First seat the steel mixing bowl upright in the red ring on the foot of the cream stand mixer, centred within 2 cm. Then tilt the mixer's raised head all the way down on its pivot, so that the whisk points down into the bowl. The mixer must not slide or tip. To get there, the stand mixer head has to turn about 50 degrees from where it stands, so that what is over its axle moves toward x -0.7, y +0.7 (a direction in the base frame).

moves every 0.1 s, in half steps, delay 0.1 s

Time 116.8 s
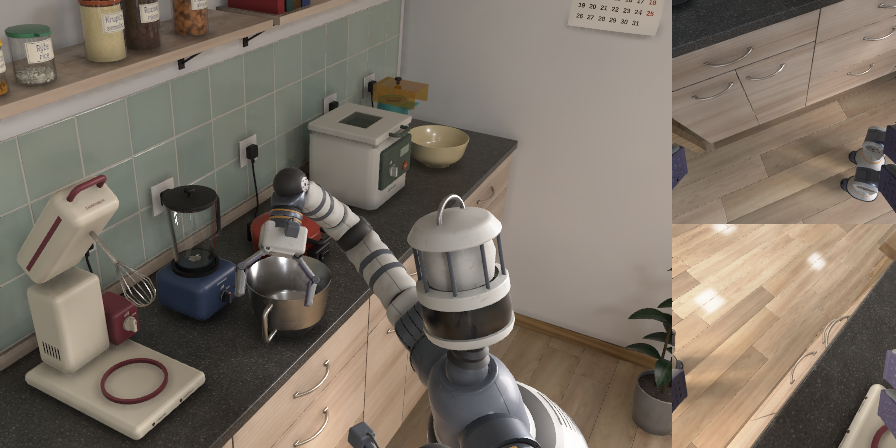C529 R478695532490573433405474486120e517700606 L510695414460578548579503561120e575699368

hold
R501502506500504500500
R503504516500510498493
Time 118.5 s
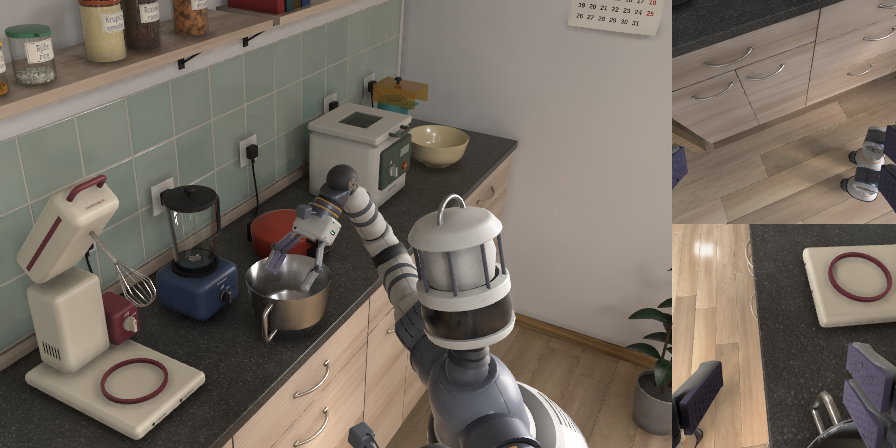C529 R482705571452572450424494564083e539721617 L510695414460578548579503561120e575699368

R510518567496540490500e525520504
R508518568496542490495e527516505
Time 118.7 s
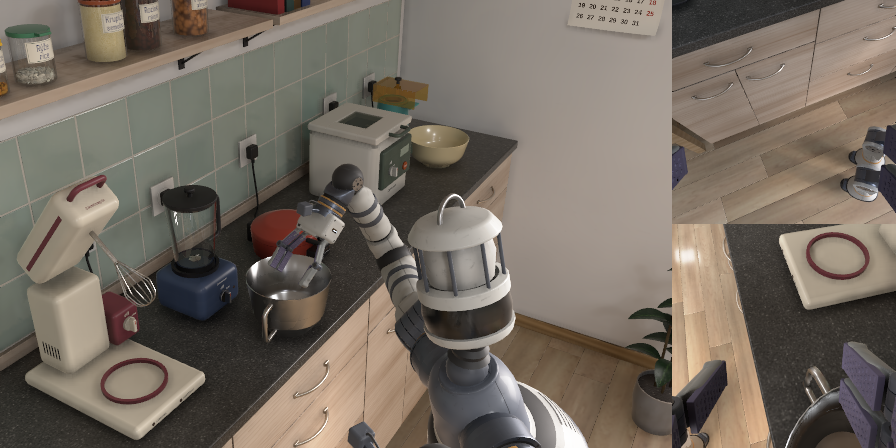C529 R483707578449573455433498574078e542723617 L510695414460578548579503561120e575699368

R508518568496542490500e529512503
R508516568496540490495e527508501
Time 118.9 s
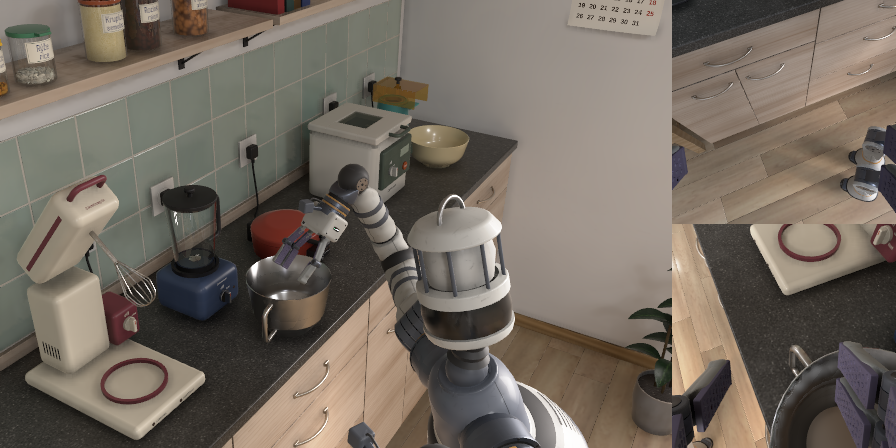C529 R484709584445574462444501583073e545726618 L510695414460578548579503561120e575700368

R510516567496540490500e529506503
R510518567496540489496e533502500 Le502500500
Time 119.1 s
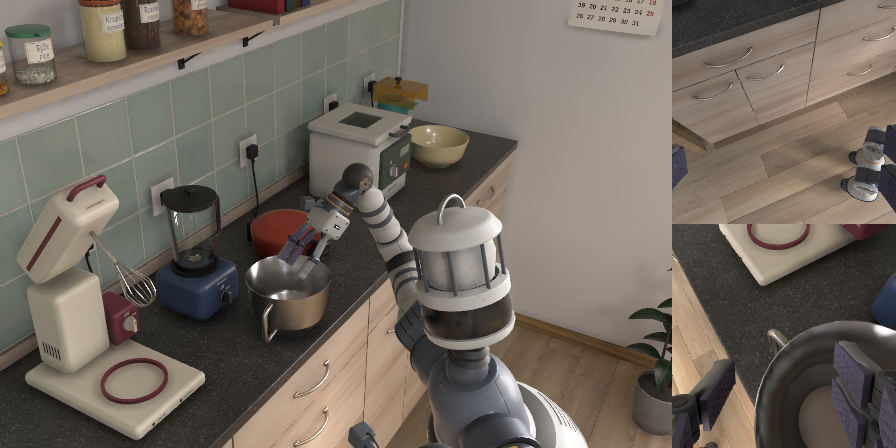C529 R485710591443575468456504590067e547727618 L510695414460578548579503561120e575699368

R509518565496542490500e535502500
R510520567496542490495e538496499
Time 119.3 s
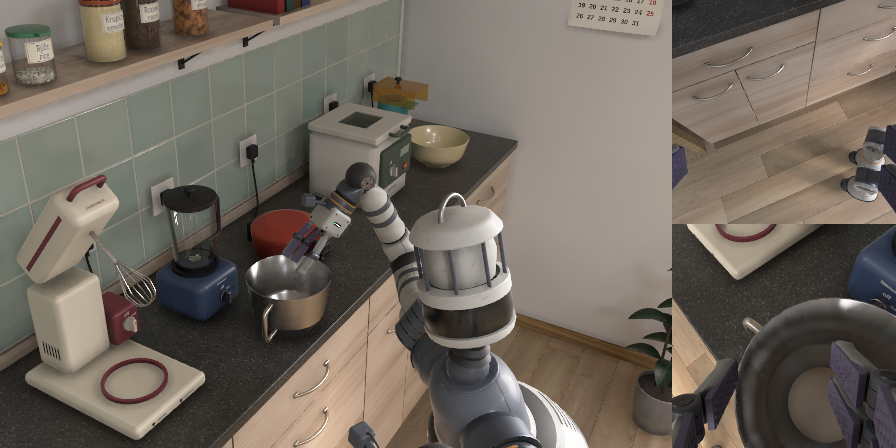C529 R486712598442577474468508595063e551727618 L510695414460578548579503561120e576699368

R510516567496542490500e536492500
R510516567496540490495e540484499
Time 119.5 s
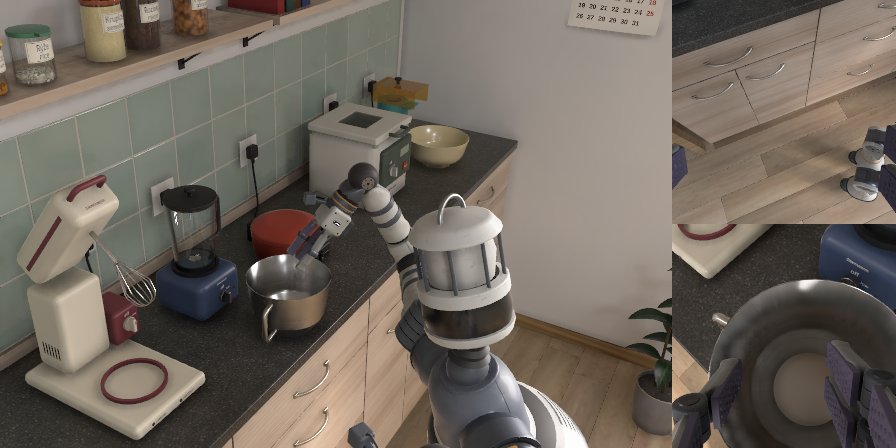C529 R487714606441579483486510598058e556727618 L510695414460578548579503561120e576699368

R510518567496540490500e540480497
R510518567498540490496e544478496
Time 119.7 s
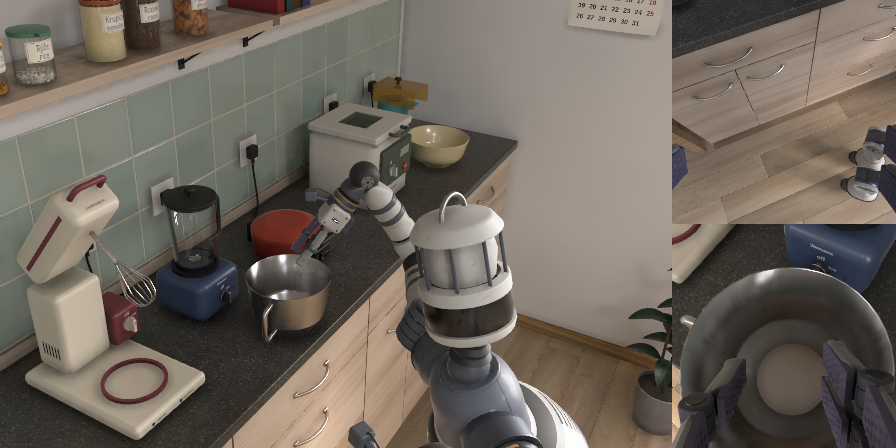C529 R488716611442580488496512599053e558726618 L510695414460578548579503561120e576699368

R509516563498540490500e530482497
R509514561497538492500e524482498
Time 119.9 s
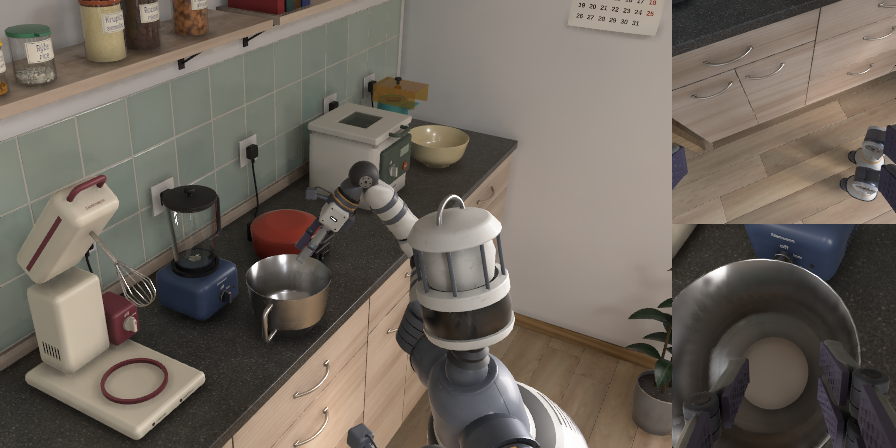C529 R489717617443582495510513599049e562724617 L510695414460578548579503561120e575700368

R507516554497534492500e518486497
R505510540497524494500
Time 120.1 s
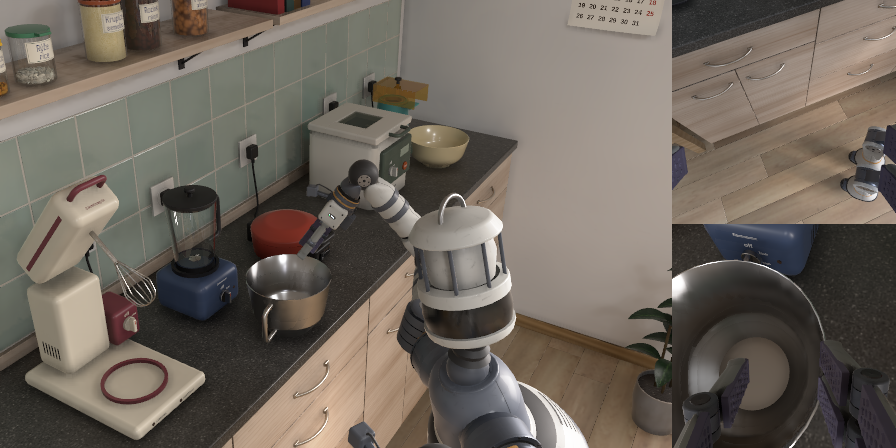C529 R490719625446584502525514596049e565721617 L510695414460578548579503561120e576699368

R502506522500514498500
R501502508500506500497
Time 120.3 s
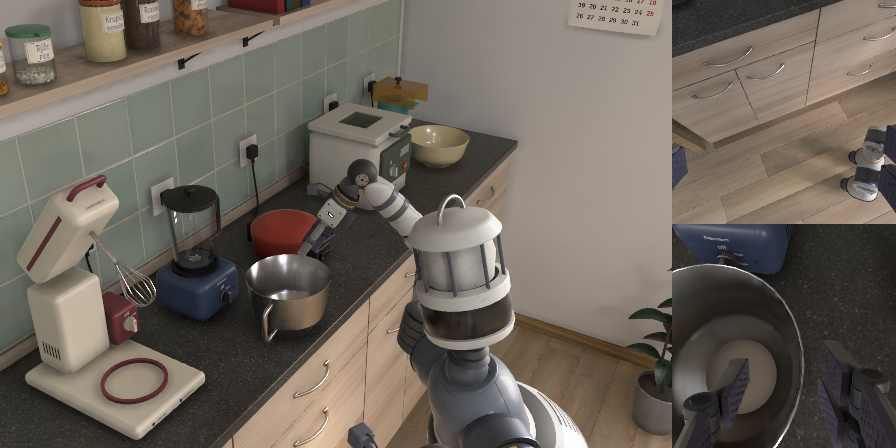C529 R490720627447585504530514594049e565721617 L510695414460578548579503561120e575700368

R500500502
hold
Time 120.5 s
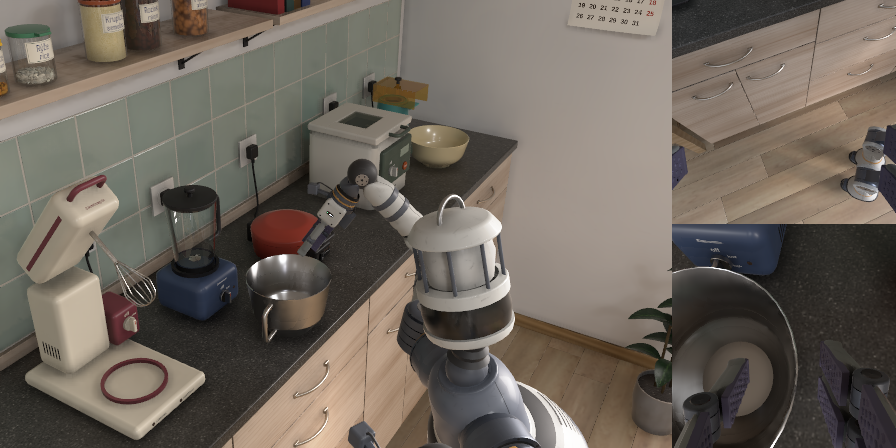C529 R490720627447585505531514594049e566721617 L510695414460578548579503561120e575699368

hold
hold
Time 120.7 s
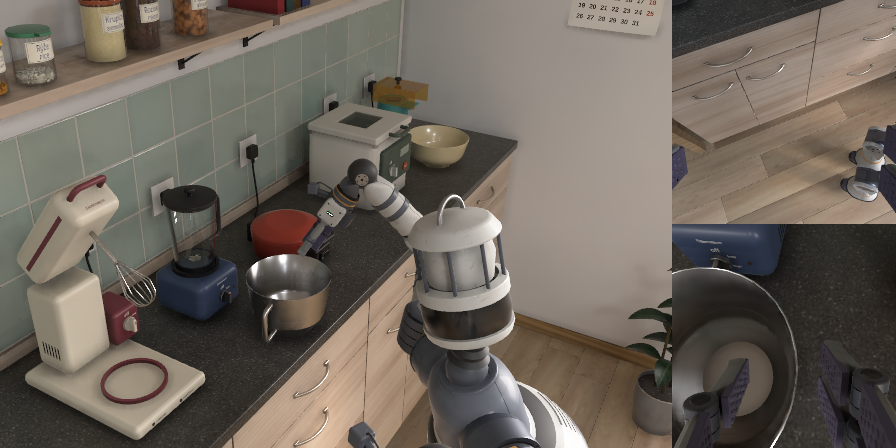C529 R490720627447585505531514594046e566721617 L510695414460578548579503561120e575699368

hold
hold
R498510500499500496500
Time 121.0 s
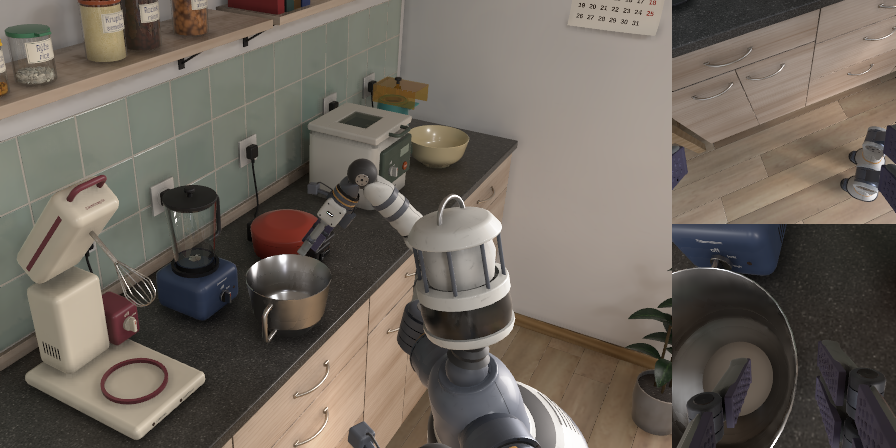C529 R490720627447585505531514594046e566721617 L510695414460578548579503561120e575699368

R496520503498498490500
R491538506496498487500
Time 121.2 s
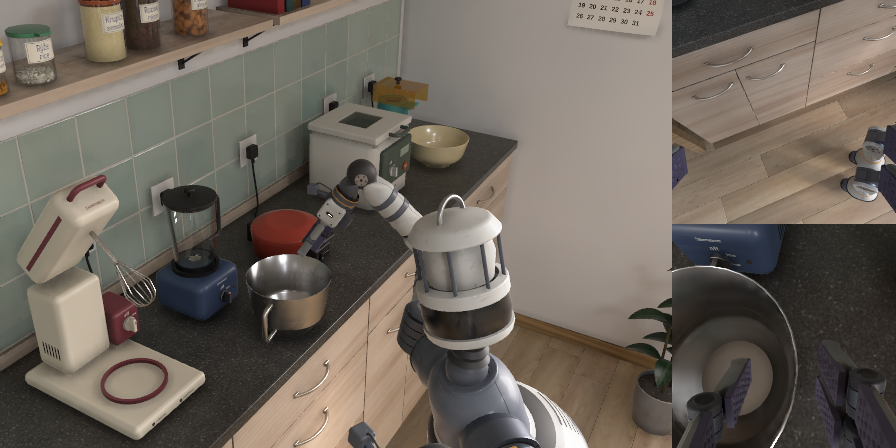C529 R490721627449586505532514594046e566721617 L510695414460578548579503561120e575699368

R487554506495498485500
R484562503
